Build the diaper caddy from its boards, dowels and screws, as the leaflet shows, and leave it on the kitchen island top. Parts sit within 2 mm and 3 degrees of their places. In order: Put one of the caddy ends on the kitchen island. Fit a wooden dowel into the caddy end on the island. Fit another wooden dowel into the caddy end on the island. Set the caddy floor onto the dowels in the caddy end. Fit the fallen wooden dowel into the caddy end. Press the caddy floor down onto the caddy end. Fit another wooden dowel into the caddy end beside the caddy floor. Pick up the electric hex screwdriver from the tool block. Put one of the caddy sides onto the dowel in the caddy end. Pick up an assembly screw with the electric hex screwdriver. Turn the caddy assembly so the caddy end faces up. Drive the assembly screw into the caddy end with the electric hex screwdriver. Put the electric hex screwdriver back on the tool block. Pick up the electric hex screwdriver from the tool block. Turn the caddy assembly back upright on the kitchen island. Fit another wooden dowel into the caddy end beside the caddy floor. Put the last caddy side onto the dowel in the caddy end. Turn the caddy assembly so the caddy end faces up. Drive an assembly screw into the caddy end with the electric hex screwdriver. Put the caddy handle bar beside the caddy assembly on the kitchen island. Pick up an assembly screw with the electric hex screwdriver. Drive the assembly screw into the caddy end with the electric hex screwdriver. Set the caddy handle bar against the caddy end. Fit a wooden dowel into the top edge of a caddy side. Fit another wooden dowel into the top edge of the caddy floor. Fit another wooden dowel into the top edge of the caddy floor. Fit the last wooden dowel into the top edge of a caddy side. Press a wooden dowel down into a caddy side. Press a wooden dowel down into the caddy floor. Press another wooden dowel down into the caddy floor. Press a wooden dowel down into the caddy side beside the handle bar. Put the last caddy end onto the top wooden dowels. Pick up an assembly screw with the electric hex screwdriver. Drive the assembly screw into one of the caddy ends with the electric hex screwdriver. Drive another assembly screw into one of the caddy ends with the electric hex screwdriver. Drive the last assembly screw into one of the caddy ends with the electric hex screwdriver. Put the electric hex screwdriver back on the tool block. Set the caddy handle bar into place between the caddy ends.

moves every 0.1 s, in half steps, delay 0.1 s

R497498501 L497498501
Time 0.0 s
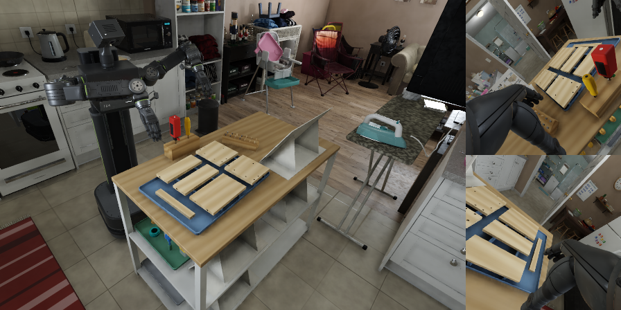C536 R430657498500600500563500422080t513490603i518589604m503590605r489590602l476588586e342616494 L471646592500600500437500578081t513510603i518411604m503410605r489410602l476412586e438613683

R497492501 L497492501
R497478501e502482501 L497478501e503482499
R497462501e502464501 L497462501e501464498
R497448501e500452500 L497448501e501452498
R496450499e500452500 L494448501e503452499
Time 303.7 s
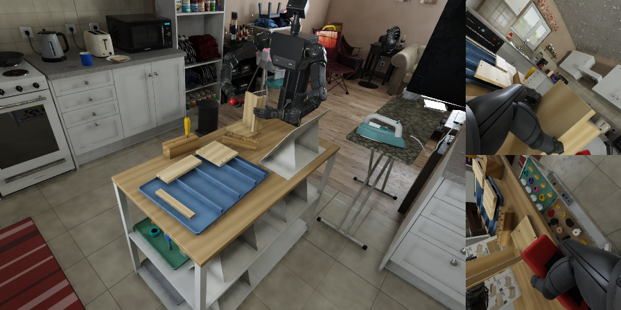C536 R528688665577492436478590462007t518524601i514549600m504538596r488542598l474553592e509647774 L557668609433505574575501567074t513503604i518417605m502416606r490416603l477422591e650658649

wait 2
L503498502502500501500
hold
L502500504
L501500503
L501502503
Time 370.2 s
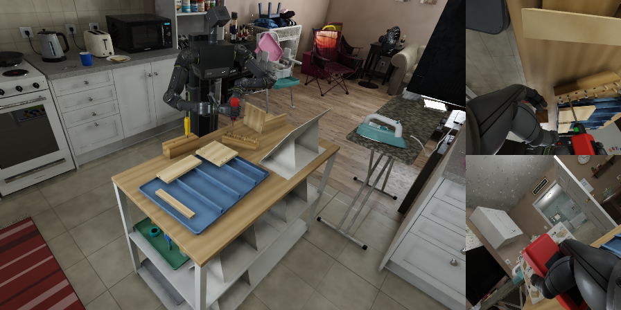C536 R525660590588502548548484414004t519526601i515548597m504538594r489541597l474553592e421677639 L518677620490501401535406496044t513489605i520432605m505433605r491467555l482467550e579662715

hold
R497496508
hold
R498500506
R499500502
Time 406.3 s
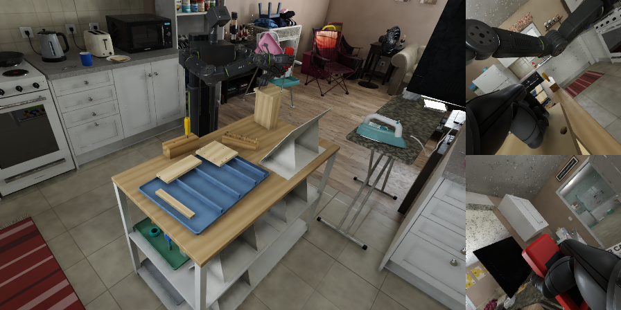C536 R597600644578504562562482423004t519526601i515548597m504538594r489541597l474553592e479634635 L558655656471594482563534570000t518463568i513452607m505464562r492466556l481467551e595651745

Li500506498
hold
hold
Li500505498
hold
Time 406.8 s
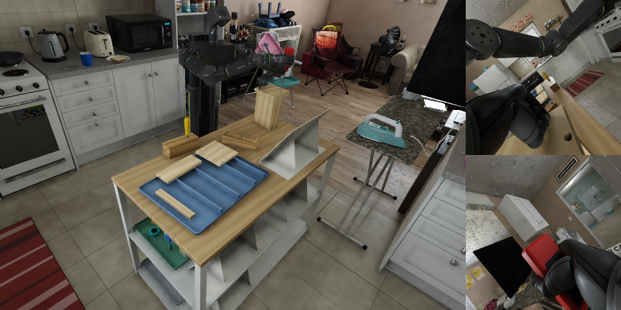C536 R597600644578504562562482423004t519526601i515548597m504538594r489541597l474553592e479634635 L559655655471594481563534570000t518463568i514458605m505464562r492466556l481467551e595651745

Li500504499
hold
hold
L496508502i500501499
L497506505
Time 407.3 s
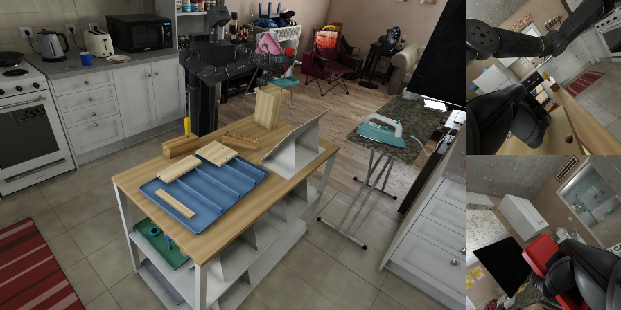C536 R597600644578504562562482423004t519526601i515548597m504538594r489541597l474553592e479634635 L559655655471594481563533570000t518463568i515460604m505464562r492466556l481467551e595651745

L497504508i499500500
L499500509i499499500
L497496508
L497492505i499499500
L499490497i499498501
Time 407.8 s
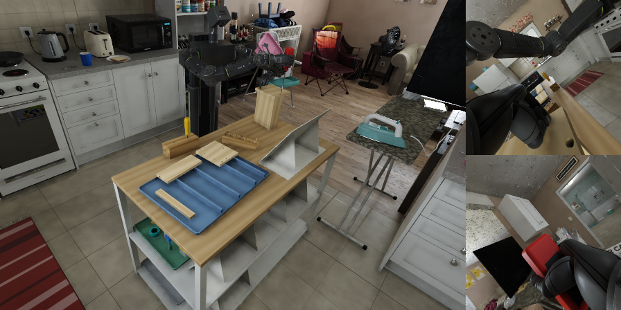C536 R597600644578504562562482423004t519526601i515548597m504538594r489541597l474553592e479634635 L559654657471594482563533570000t518463568i515462604m505464562r492466556l481467551e595651746

L502488490
L504490488
hold
hold
hold
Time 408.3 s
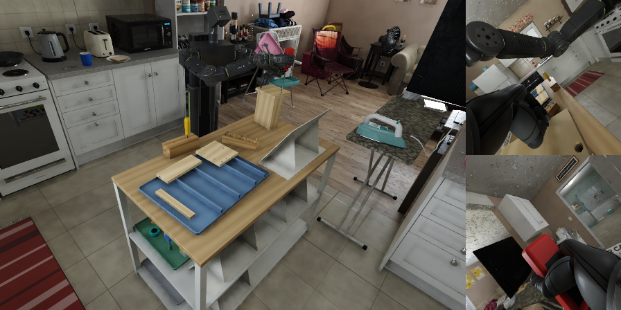C536 R597600644578504562562482423004t519526601i515548597m504538594r489541597l474553592e479634635 L560653655471594482563533570000t518463568i514459605m505464562r492466556l481467551e595650744

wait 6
R493498503 L501504503
R492500504 L504508505
R492500504 L504510505
R492500504 L501510503
L499510502
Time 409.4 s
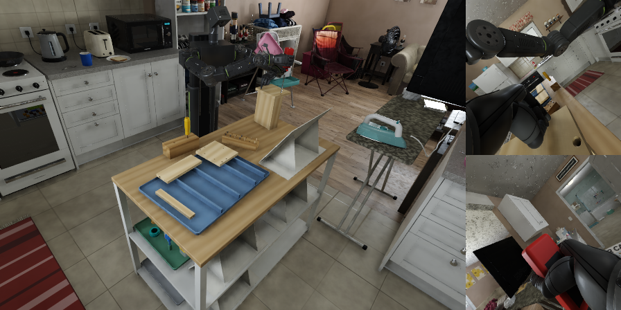C536 R596601644578504562562482423004t519526601i515548597m504538594r489541597l474553592e479635634 L561654655471594482563533570000t518463568i514459605m505464562r492466556l481467551e595651745

L497510501
R493498503 L497514501
L497518501i500501500
hold
Li501503499
